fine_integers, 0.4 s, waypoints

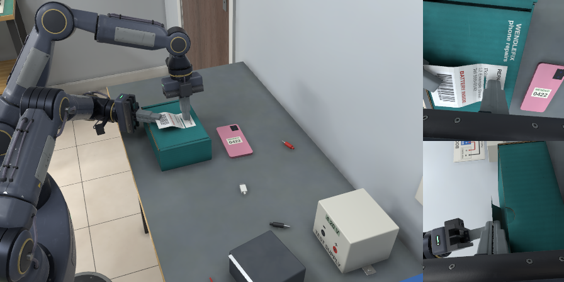R 474 190 93, 81 -58 0, 0 0 -100, 0. L 560 179 89, 0 -17 -98, 100 1 0, 0. Base. Camera 302 -844 810, 25 75 -61, 94 -33 -2
47426,19039,9325,-8489,16557,-16482,26,55975,17949,8944,21230,21358,-1858,0,0,0,0

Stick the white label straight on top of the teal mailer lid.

47835,19103,9930,-8491,16550,-16499,1526,56015,17913,8502,21243,21346,-1876,0,2,-22,-1
